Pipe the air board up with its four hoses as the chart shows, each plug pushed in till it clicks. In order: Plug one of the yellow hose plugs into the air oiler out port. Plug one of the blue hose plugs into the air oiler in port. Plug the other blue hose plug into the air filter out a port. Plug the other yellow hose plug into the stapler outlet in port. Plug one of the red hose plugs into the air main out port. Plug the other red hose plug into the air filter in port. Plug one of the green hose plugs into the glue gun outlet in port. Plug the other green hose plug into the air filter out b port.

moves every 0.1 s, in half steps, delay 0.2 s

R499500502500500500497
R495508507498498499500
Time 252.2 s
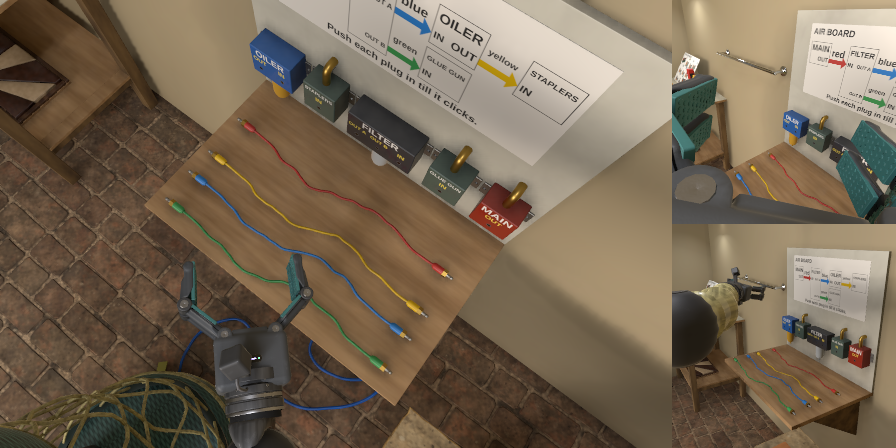C572 R474644284486507599597521513112e531629118

R491522518496496499489
R487540536495492496500
R482556553493488495491
R476570564491486495500
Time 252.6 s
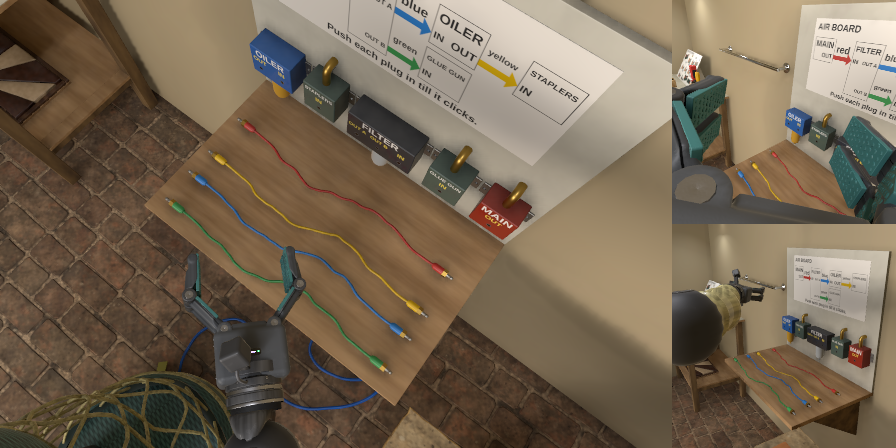C572 R473648286484509598597521514101e532629120

R474580569490486492491
R472582569488484491500
R472582571488484491491
R472582571490484492500
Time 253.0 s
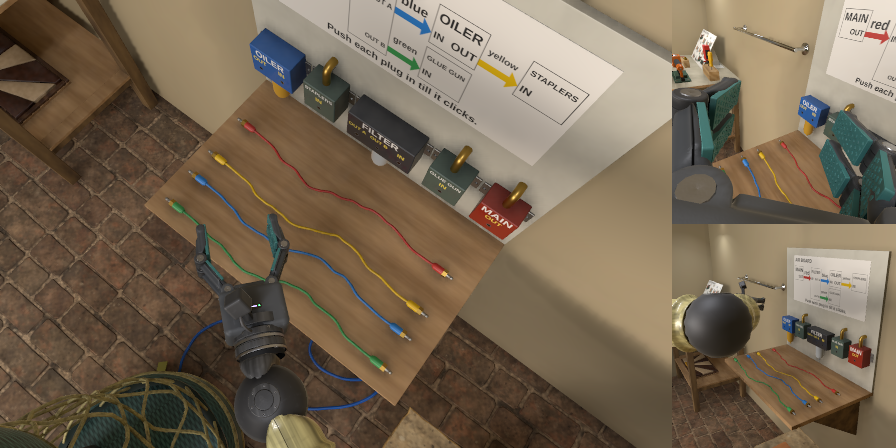C572 R469664300474516595596517524084e536633137

R474582571490484492492
R474582569491484490500
R472582569491484490492
R472582569491484490500
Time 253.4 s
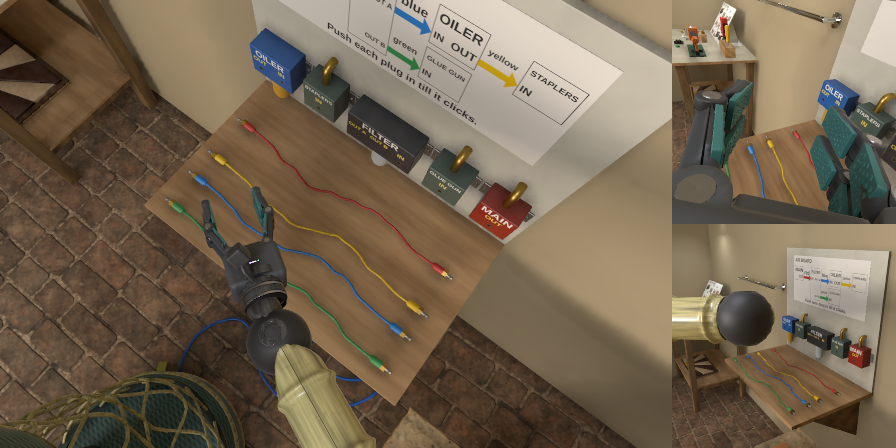C572 R463682316463525589593514535067e537636159

R472580569493482491493
R472582569493482491500
R472582569493484491493
R473580567493484489500
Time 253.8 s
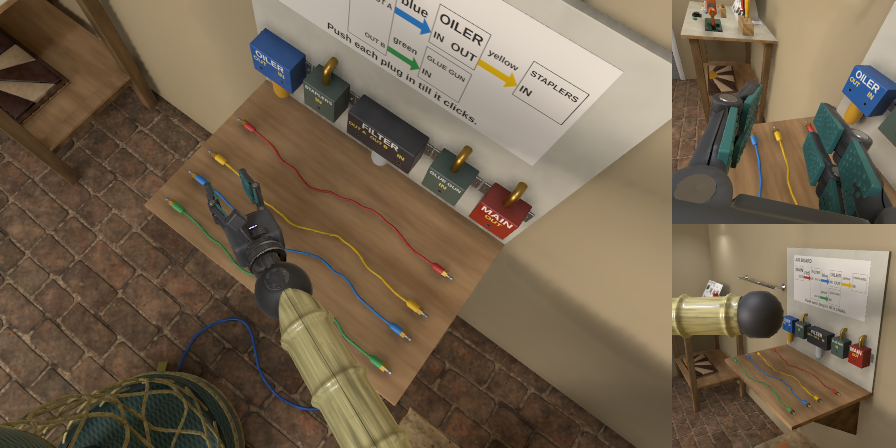C572 R457700331453533582588510547051e534640180

R471582566493484489494
R472582569493484489500e463528595
R472582569495484490496
R471584568495482490500
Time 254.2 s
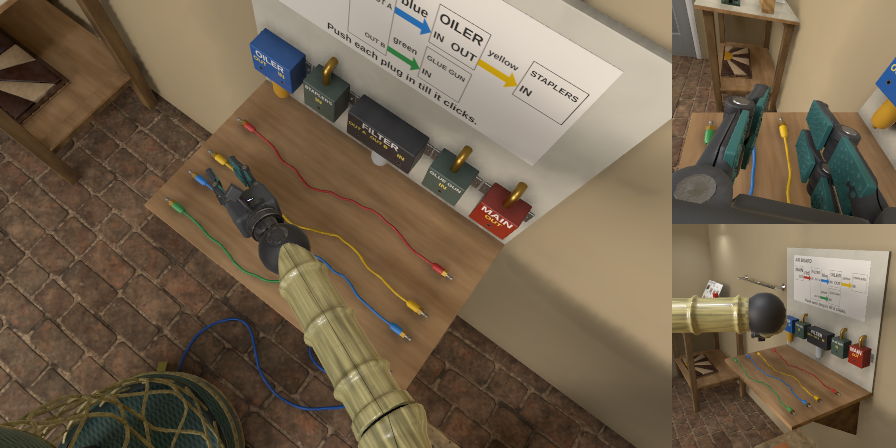C572 R451718347446541573582506557038e528645202

R469582565495482490497
R471578562497484490500
R473572556499486491500
R479560545500488494500
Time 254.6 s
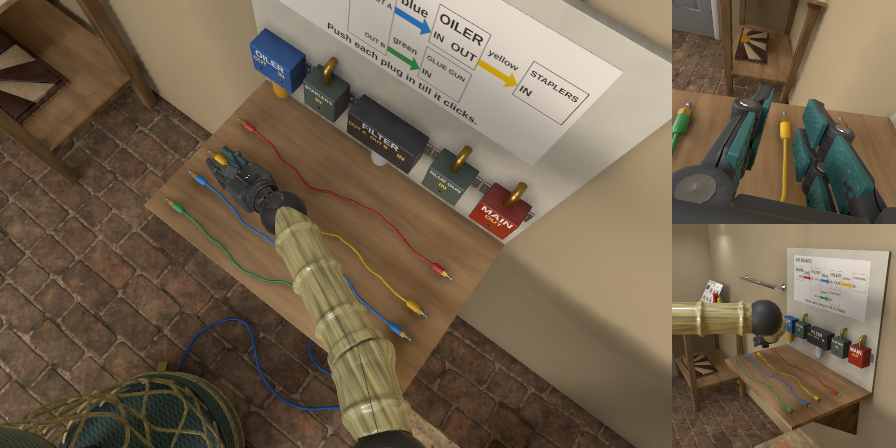C572 R445737362439547564573503568030e518655222

R484544532500492496500
R490524520499496497500
R495508507
R500500500501500498500
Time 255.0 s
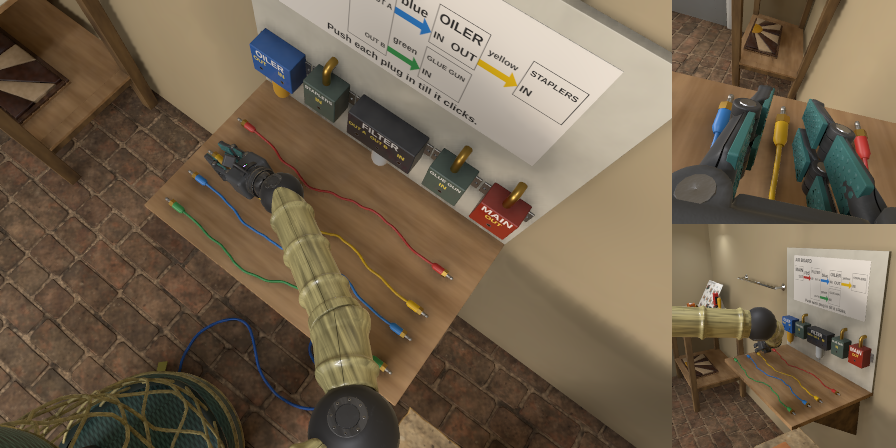C572 R441749371435550558567500575030e508664234

hold
hold
R499502502
R500506504500496500500
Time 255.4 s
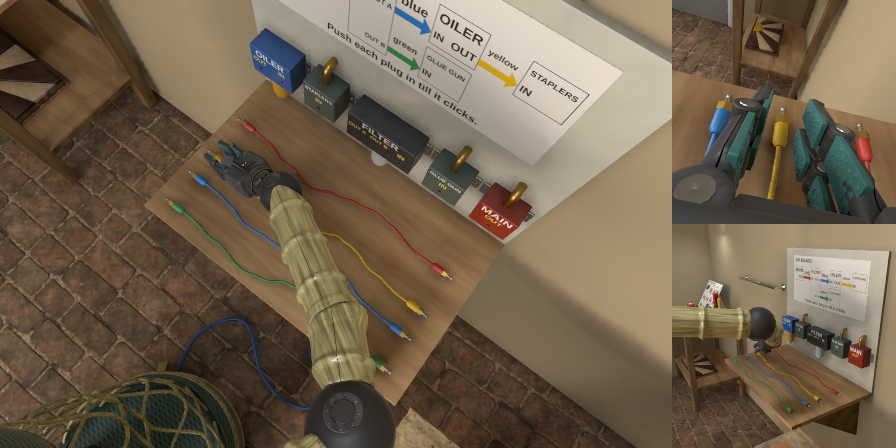C572 R440749371435550557566500575030e507665235

R500510504e493522502
R499510504500496500500e495522502
R499510504500496500500e494516504
R499510504500496500500e492512505
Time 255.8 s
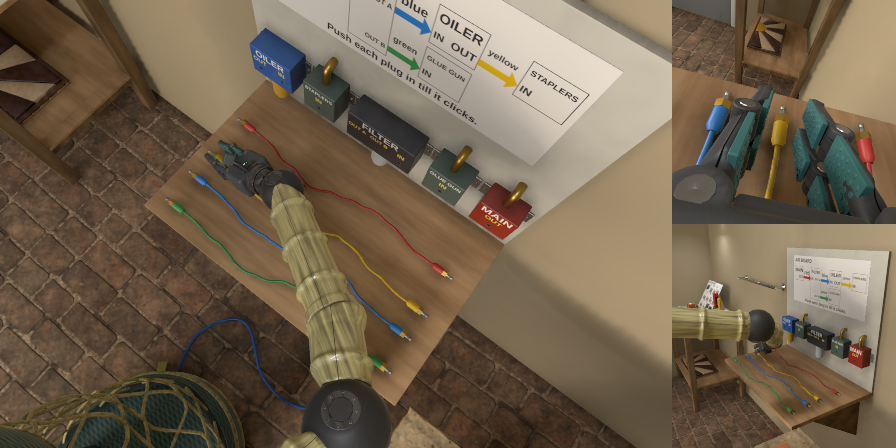C572 R441751372434550556565500576030e506667236

R500508504e493508506
R499512504500498500500e494510504
R497512503e494512504
R499508504e495508502
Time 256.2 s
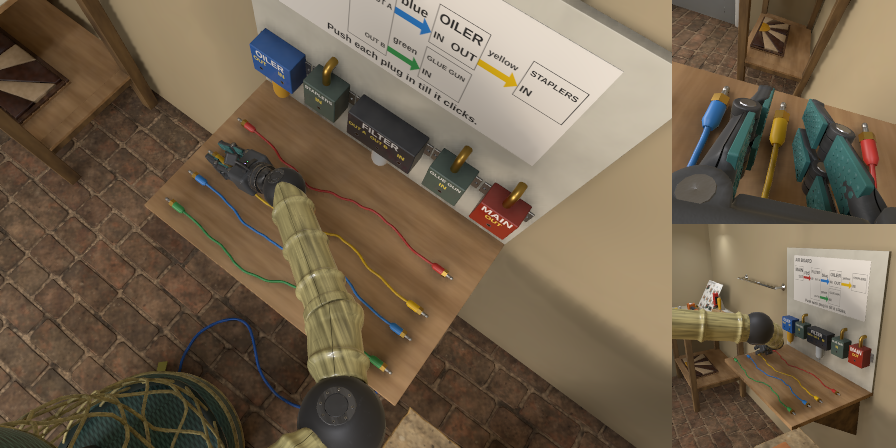C572 R440753373433550554563500578030e504670237

R499510502e495508502
R497510503e495508502
R497508503e494508504
R496508505e494506504
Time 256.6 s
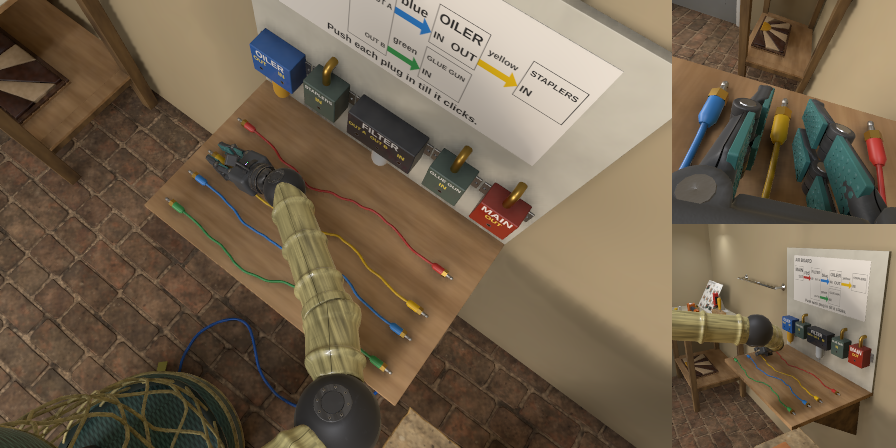C572 R440755373432550554562500578030e503672238

R496508505e493506506
R494510504e494508504
R500500500
hold
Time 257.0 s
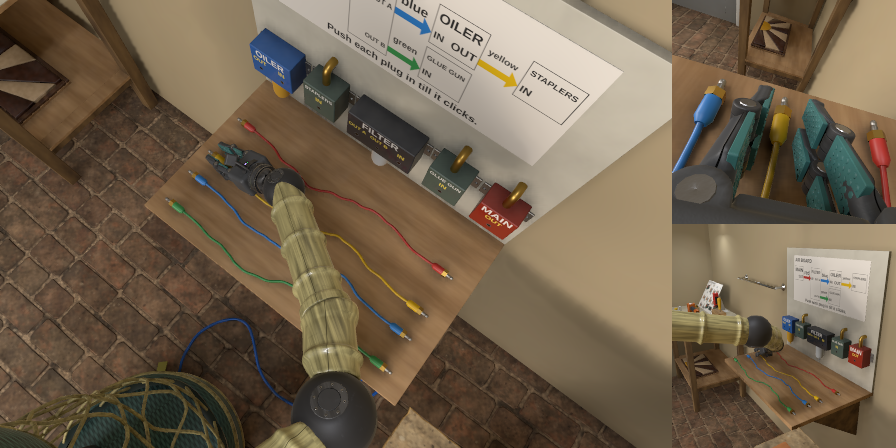C572 R440756374432550554562500578030e502673239

hold
R498500499
hold
hold
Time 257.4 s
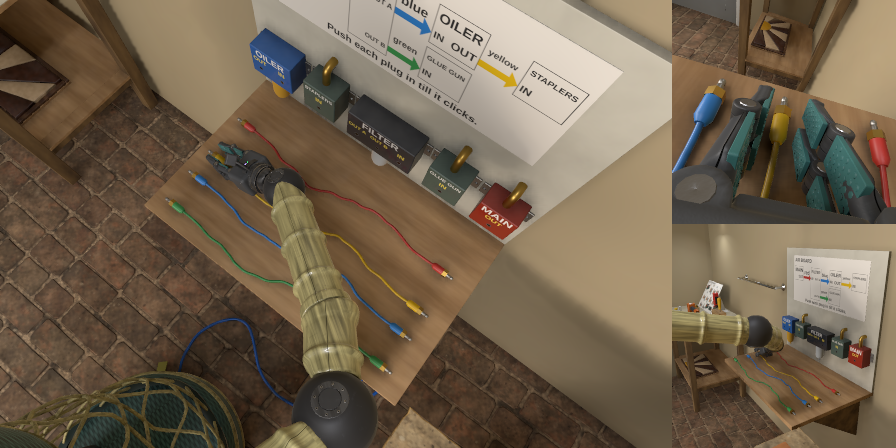C572 R440756374432550554562500578030e502673239

R501500498
R501498498500500500470
R501498498
hold
hold
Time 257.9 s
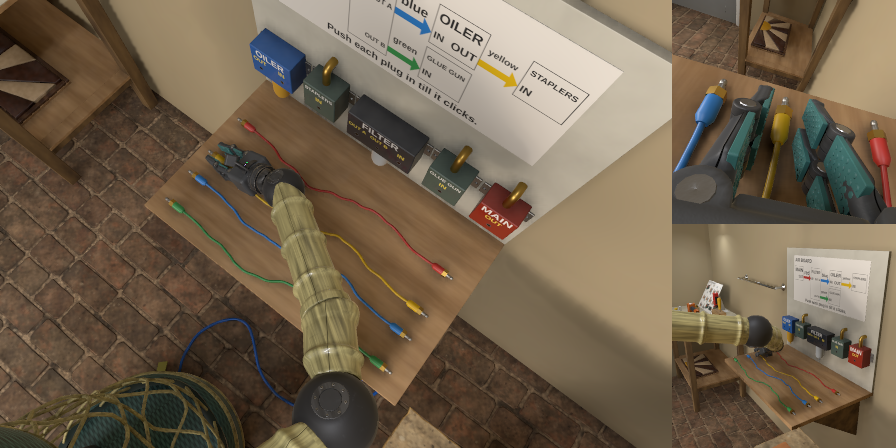C572 R440756374432550554562500578030e502673238

R500498500
R506486496500506500500
R512474492499512497500
R516462491497518497500
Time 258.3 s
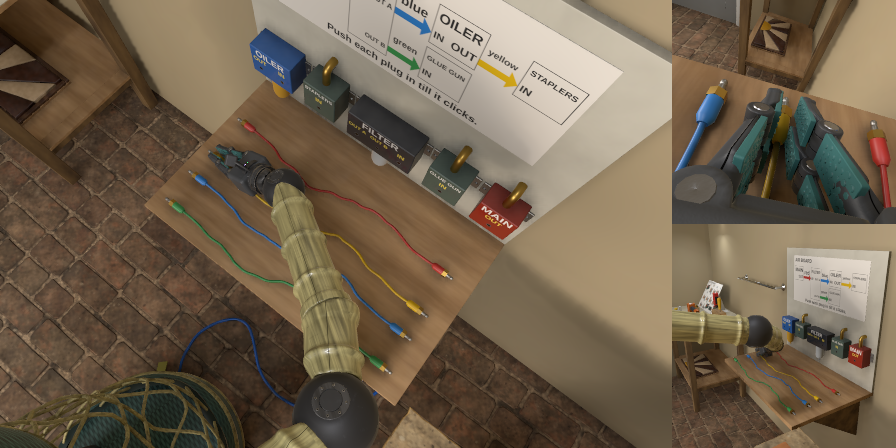C572 R440756374433550554563500578015e504672237

R517454495497526497500
R516454502497532497500
R513456505496534499500
R512460509498536499500
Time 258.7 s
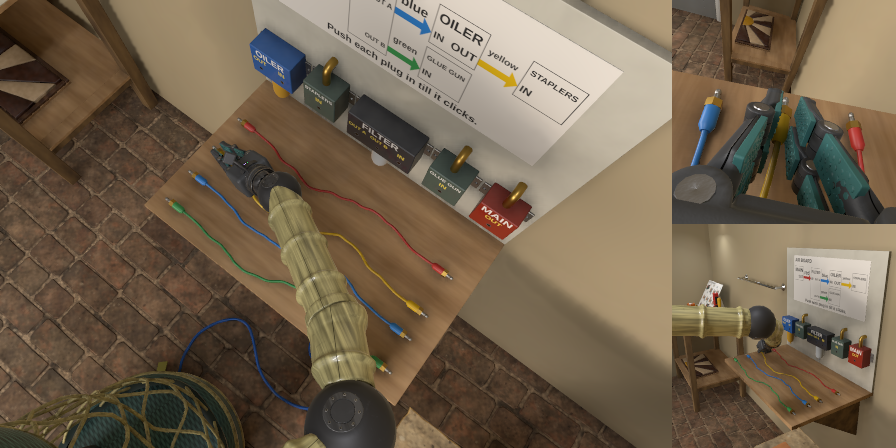C572 R443748372442552562573500568015e507661235

R508462514498536499500
R505466517498536499500
R502468518499538497500
R502472518499538497500
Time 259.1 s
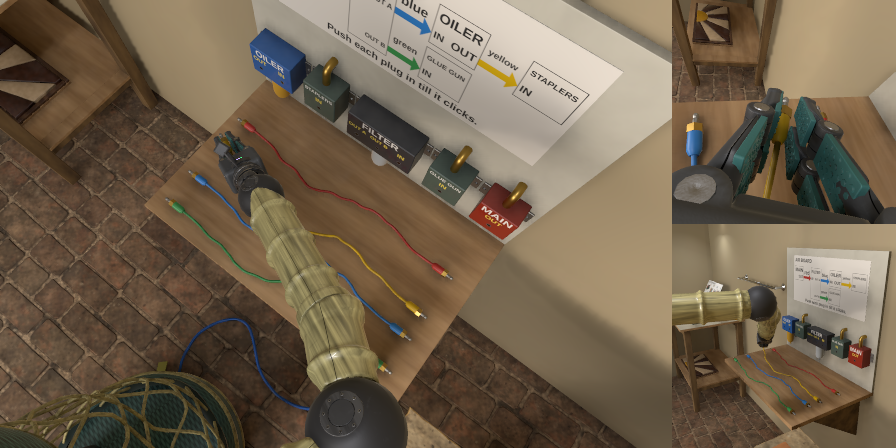C572 R446739374460553575588500547015e507645237

R502474518498538499500e451432541
R501474520498538499500e446436542
R499476521500538500500e438442545
R498478523501536498500e437450543
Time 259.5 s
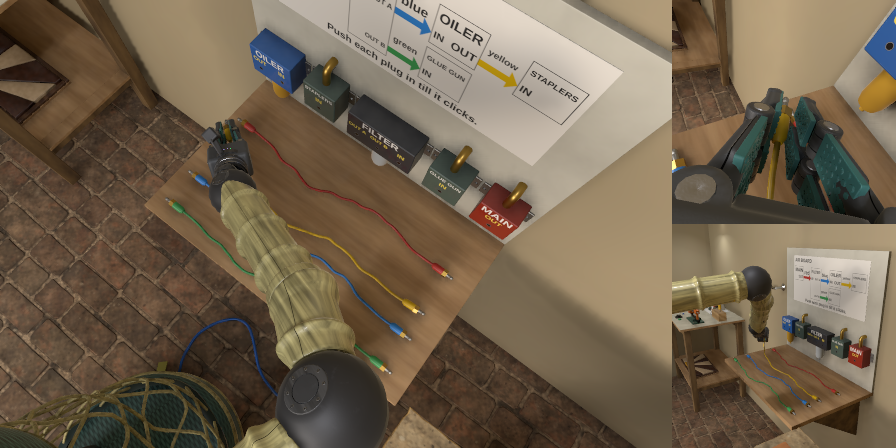C572 R447733378483554582598500520015e499631244

R499476525501536498500
R499476525498538499500
R499478525500538500500e446484536
R498476527501538498500e471518526
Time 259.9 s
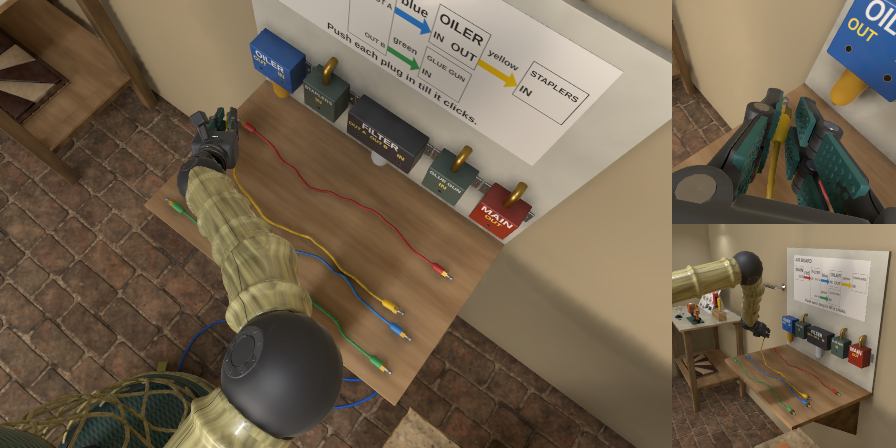C572 R447727383506554584600500493015e487620253

R502478529501538498500e489546519
R505480532502538501500e493564519
R506482534503536499500e493576519
R511486538503534499500e485578522
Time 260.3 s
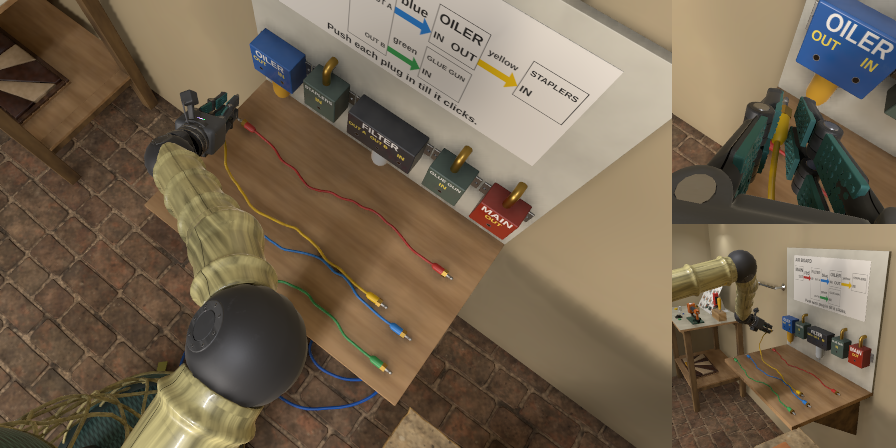C572 R448722389530554579594500465015e480622259

R514492542503530499500e476576525
R518500539503522497500e479566518
R518504532505512498500e482548515
R510502519e491522507
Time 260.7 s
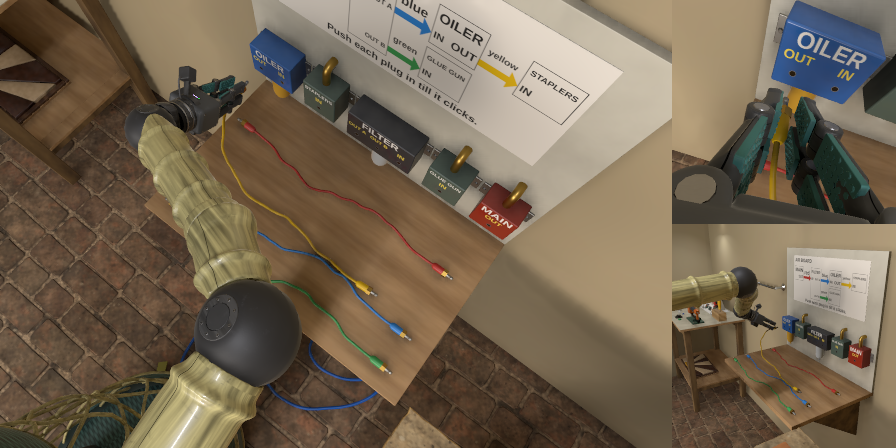C572 R450719397549553569582500442015e477637263

hold
hold
hold
R502500501
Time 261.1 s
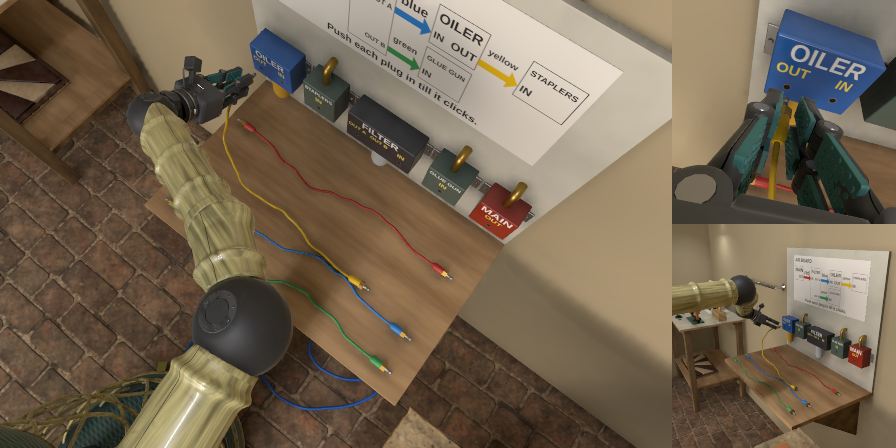C572 R453720401553551567578500438015e475643265

hold
R504500506
R508500512
R510502514
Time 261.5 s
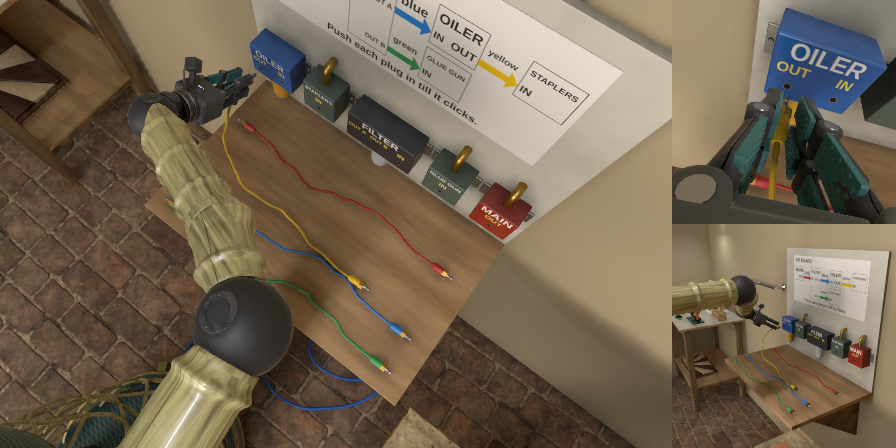C572 R453720401553551568579500438015e475644265

R510502514
R510500514
R508498512
R508500514
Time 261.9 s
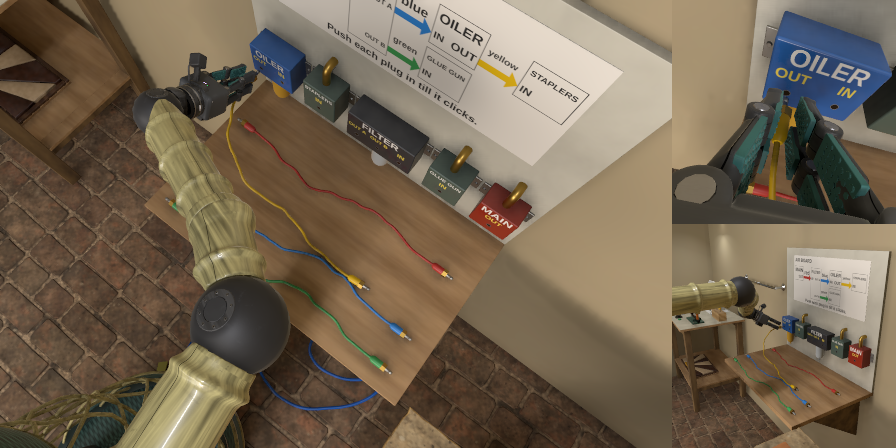C572 R455721404553551567578500438015e474645265

R512500515
R513498518500500500500
R518498521500500500500
R518500520
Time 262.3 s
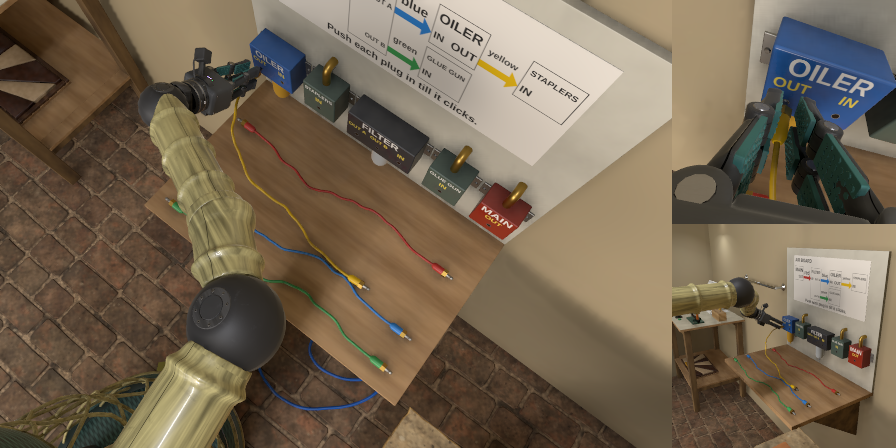C572 R457721406553552567578500438015e472646266

R524500522
R522500521
hold
hold
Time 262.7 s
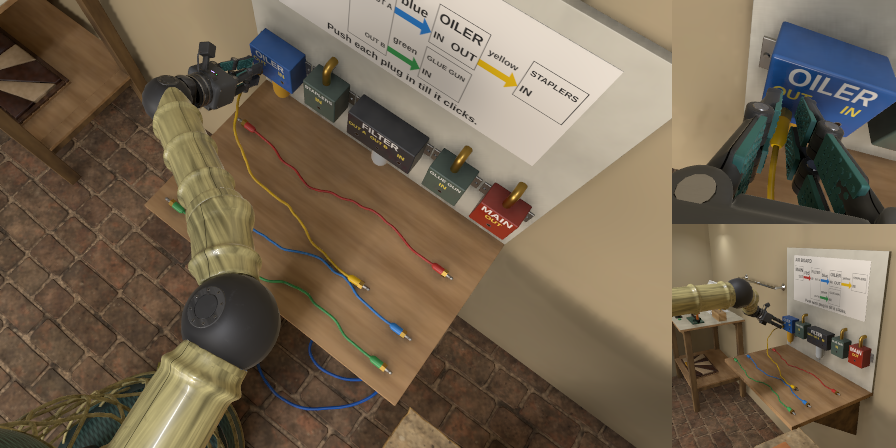C572 R459720409552554566579500438016e471647267

hold
R506498502
R500498496
hold
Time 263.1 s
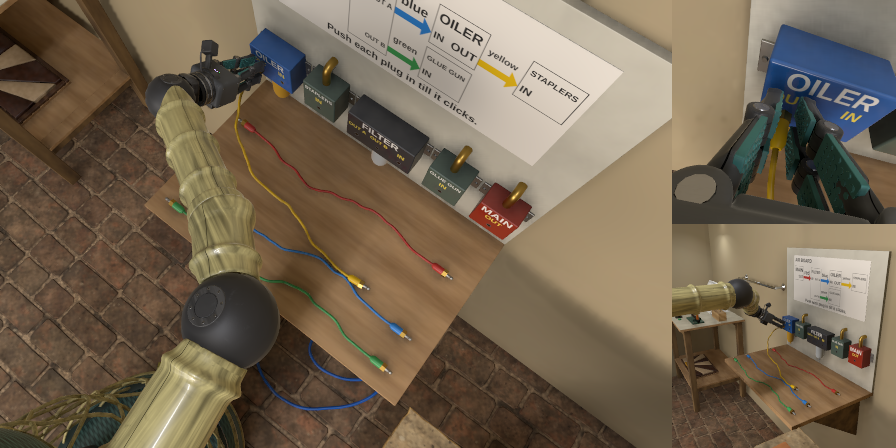C572 R460721410552553567579500438015e471647267

R500498496
hold
hold
hold
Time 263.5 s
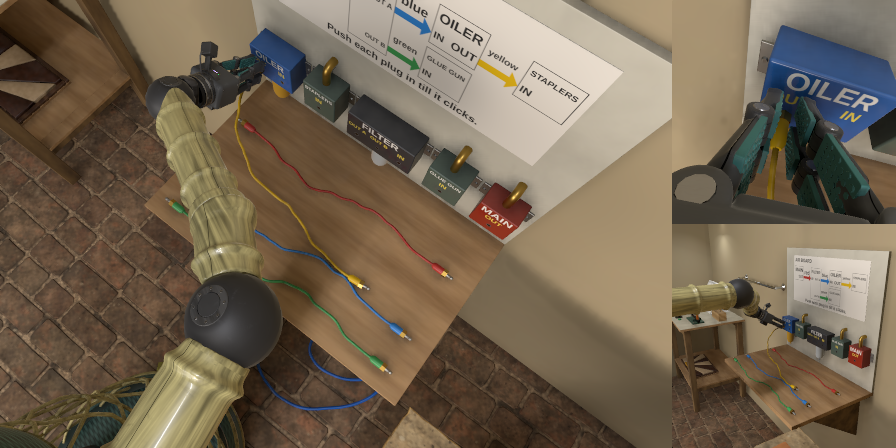C572 R460721410553552568579500438015e471647267

R500498496500502500515
hold
hold
R500498500498500499500
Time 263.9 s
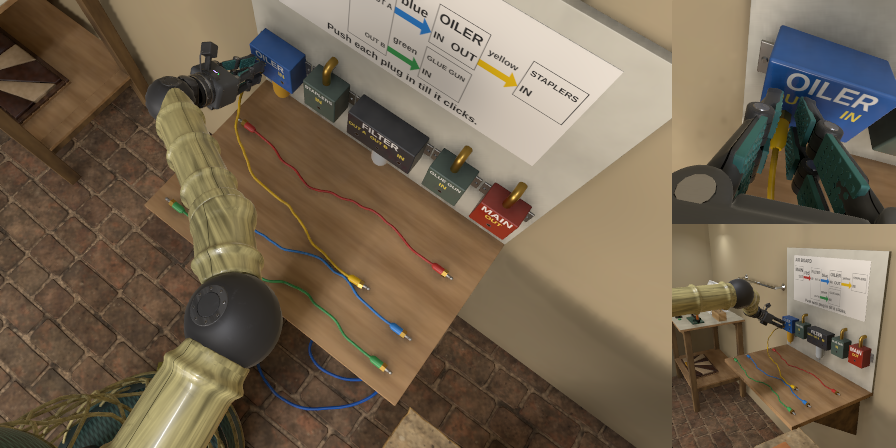C572 R460721410553551568579500438015e471647267

R496498494498498499500
R487490482497494501500
R481484472497486503500
R474488461497478503500
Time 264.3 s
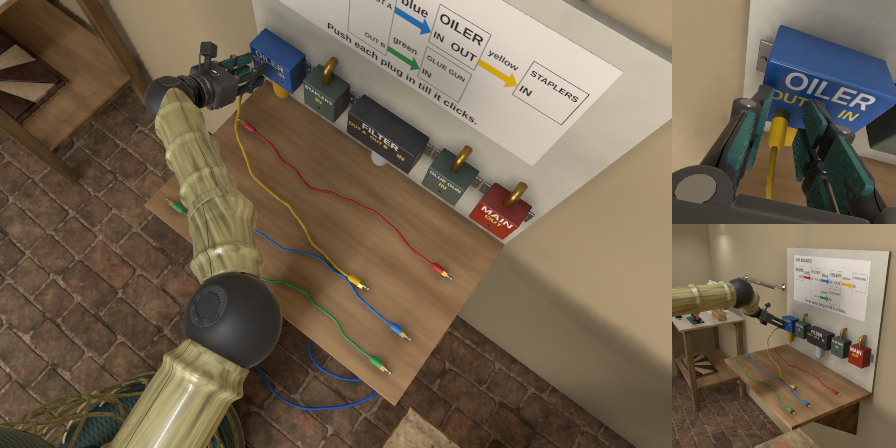C572 R459720409553552567579500438030e472646267

R471496453497472503500
R469504450497466503500
R471508451497462501500
R473512452497462501500
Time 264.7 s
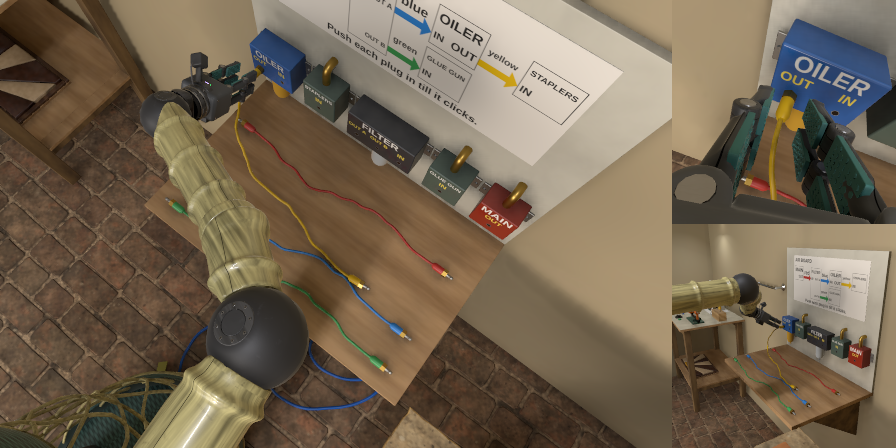C572 R454718401541554573587500451030e481640260

R473516452497462501500
R475520452499462502500
R476522455500462500500
R476522455500462500500
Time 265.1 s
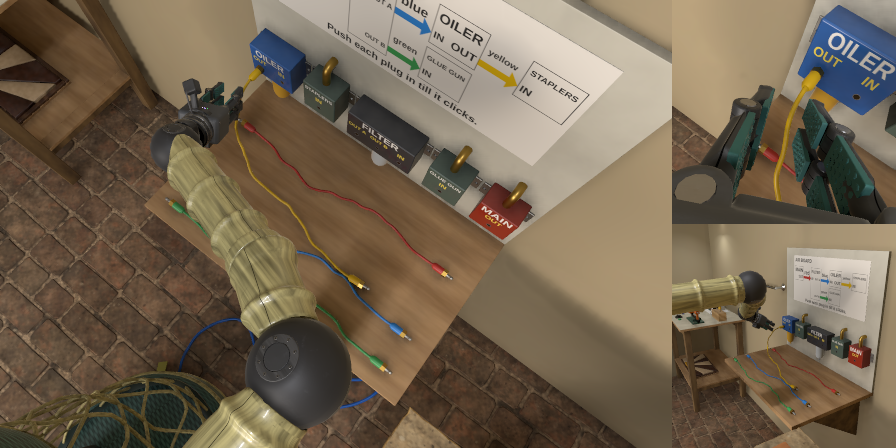C572 R447721389517556581598500480030e496638249

R476522455499462502500
R476526455499462502500
R478526456500462500500
R478528456500460500500
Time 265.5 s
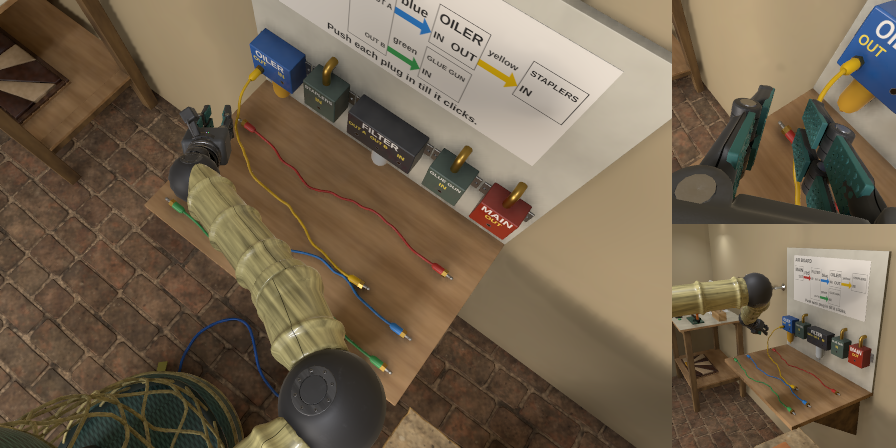C572 R442725380497556583600500504030e502638243

R477528457500460500500
R479530458501462503500
R480530461501462503500
R482532461502462501500
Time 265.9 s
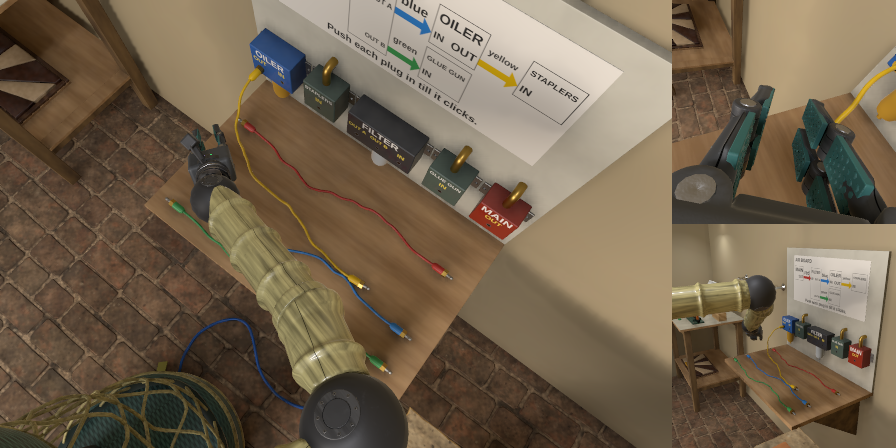C572 R437731371474555579595499532030e507639237

R485534465502462501500
R485538467501462503500
R488542470501464503500
R491546478503466503500
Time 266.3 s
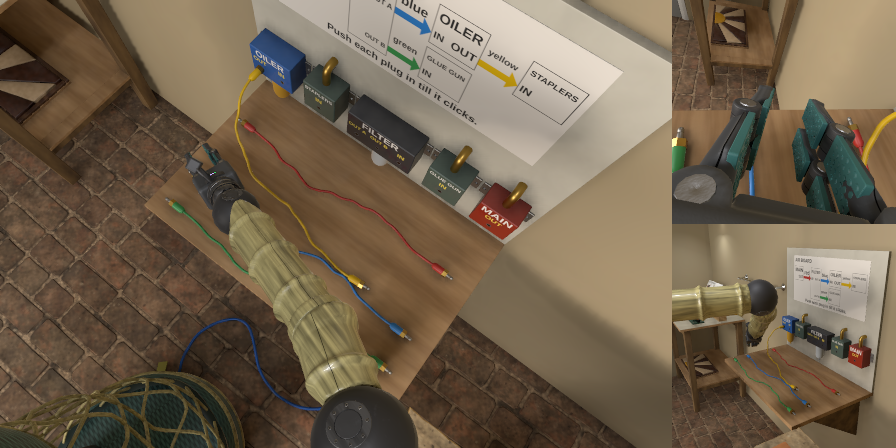C572 R433738362452554569582499557030e509642234

R495542485503472503500
R500538494503480503500
R503526499501488503500
R502512501501494503500
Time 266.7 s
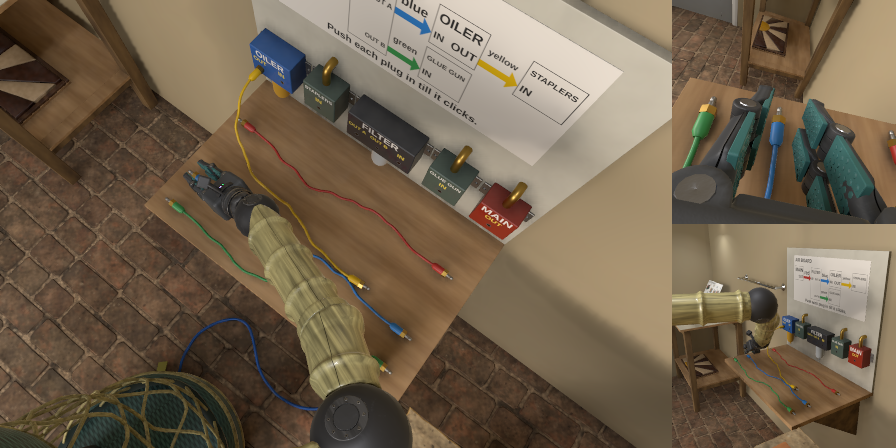C572 R431747357436552557566500575030e509649235

hold
R498500499500500500500
hold
R497502501
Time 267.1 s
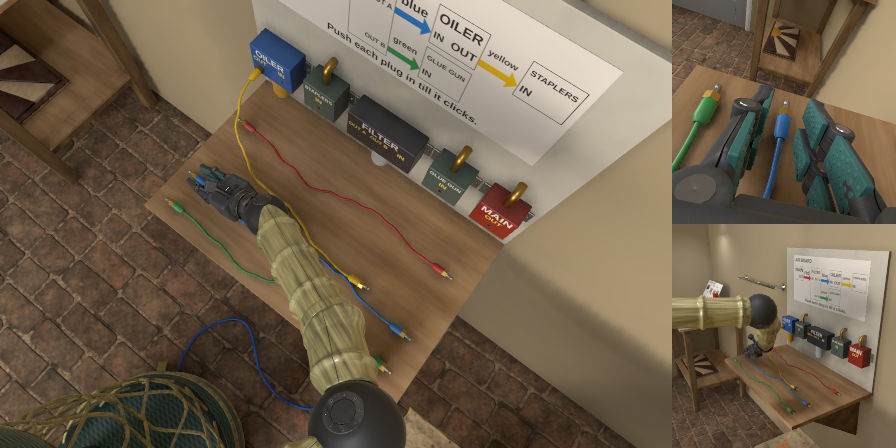C572 R432751357431550553561500579030e508654235

R499504504
R498506506
R495508507
R495510507498502499500
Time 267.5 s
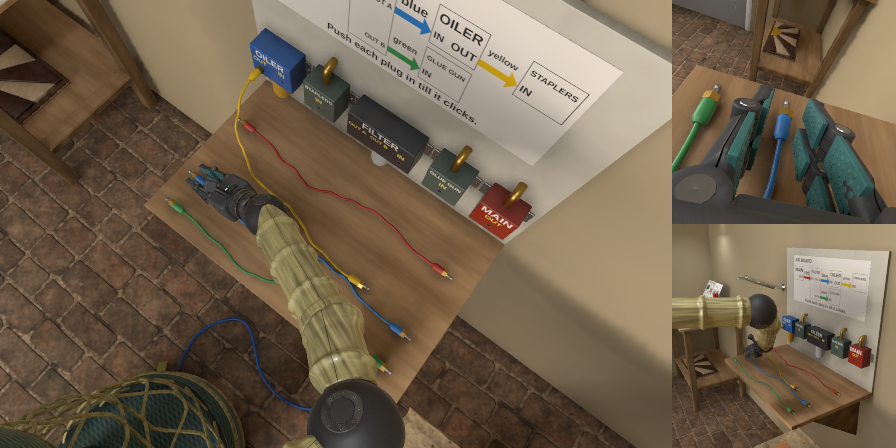C572 R431751357432550553561500579030e508654236

R495510507e497512503
R495508507e497514503
R496508505
R496506505
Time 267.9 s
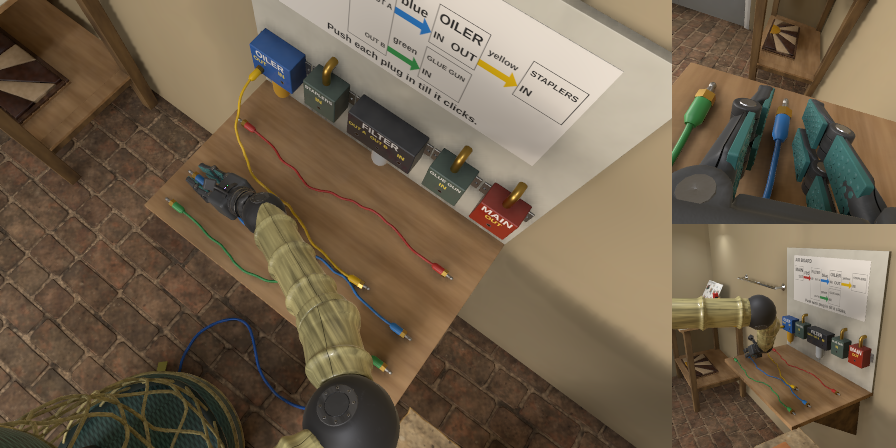C572 R430753359432550553562500578030e507656237

R494510504
R496508505
R497508503
R497508503
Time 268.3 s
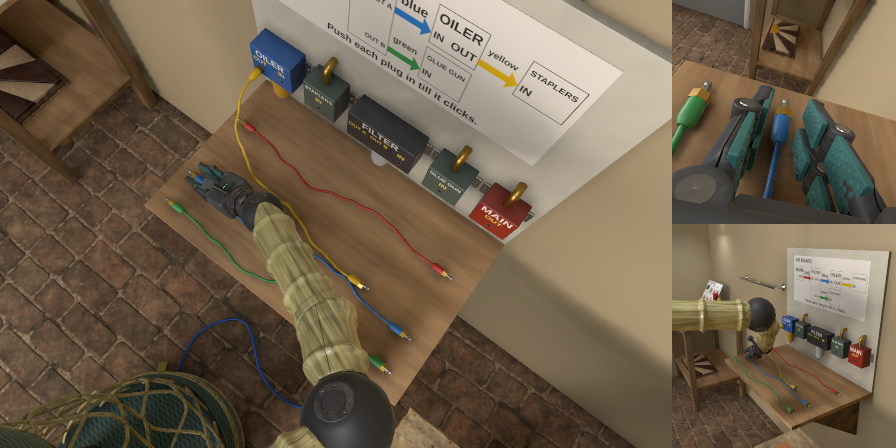C572 R429755360432550553562500578030e506658238

R494508504
R500500500
hold
hold
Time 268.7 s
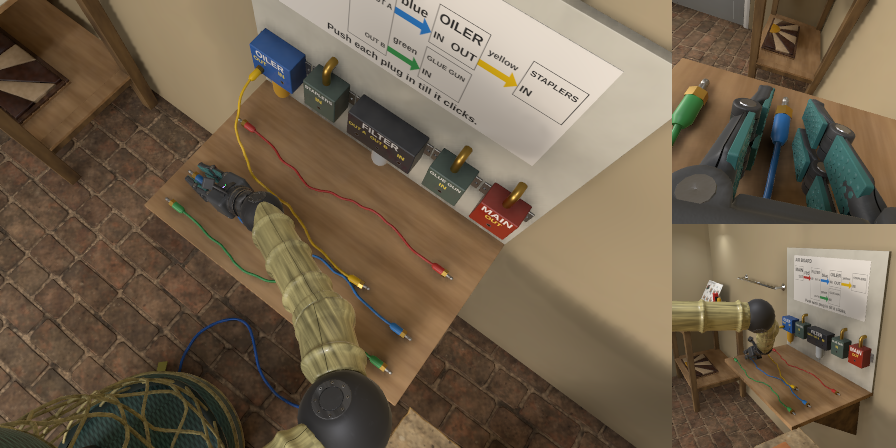C572 R429756361432550554562500578030e505659239

hold
hold
hold
R500498500500498500500
R500498500500496500470
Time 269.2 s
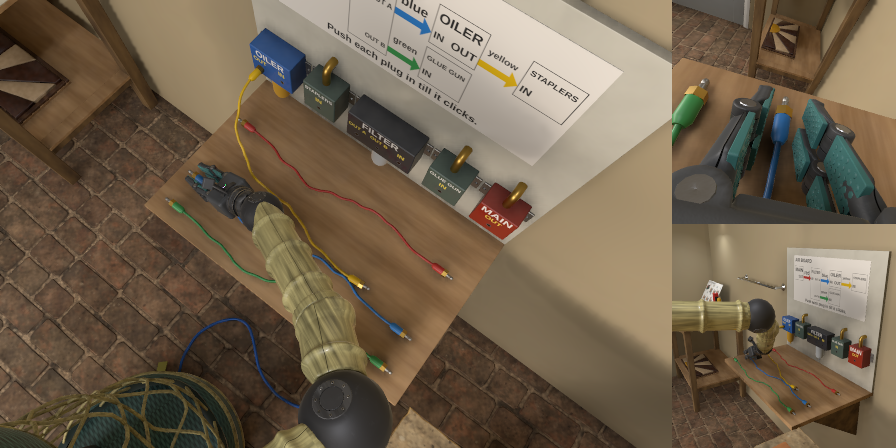C572 R429756361432550553562500578030e505658239

hold
hold
hold
R500496500500502500500
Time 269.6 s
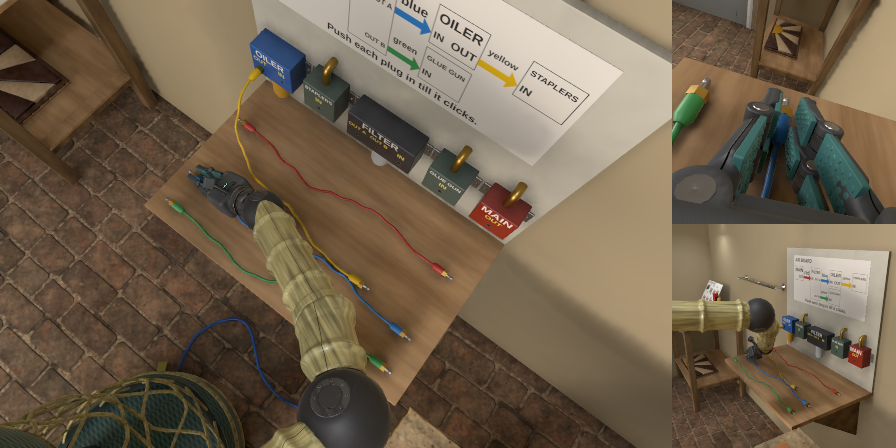C572 R429756361431550552561500579015e505658239

R501484498501506498500
R504468495499512497500
R510450495499520497500
R514442497497528497500
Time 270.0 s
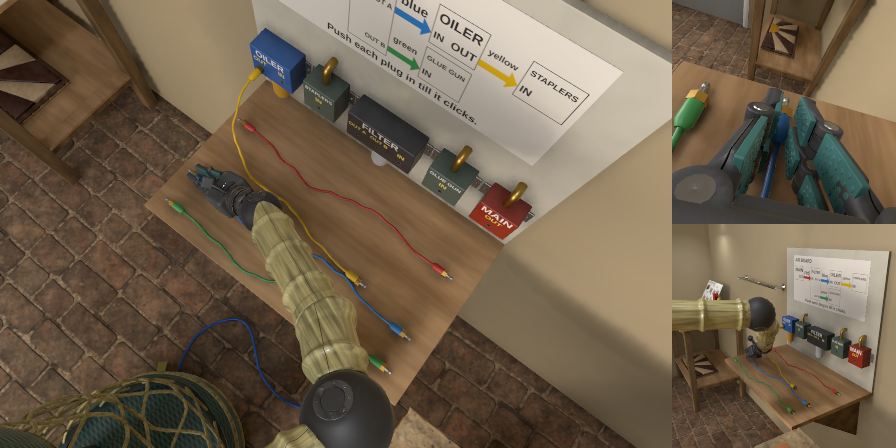C572 R429754360433551555563500577015e505657238

R516442502496532499500
R517446506498534499500
R519452511499536497500
R522458515499538497500
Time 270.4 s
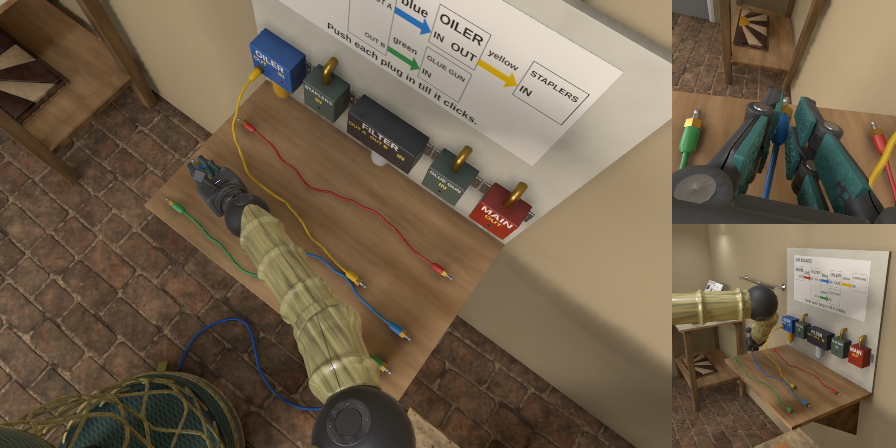C572 R433742360448553566579500562015e510646234

R523464519498538499500
R523470519498538499500
R522474521500538500500
R523476524500538500500e495510507
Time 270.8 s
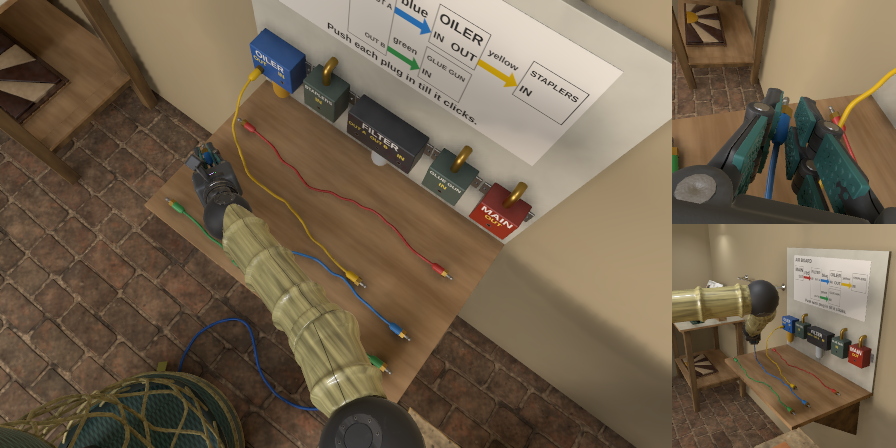C572 R438733364469555578593500538015e512642231

R523480525500538500500e487508517
R523484525501538498500e483512522
R524486528501538498500e485516522
R526486529500538500500e477510528
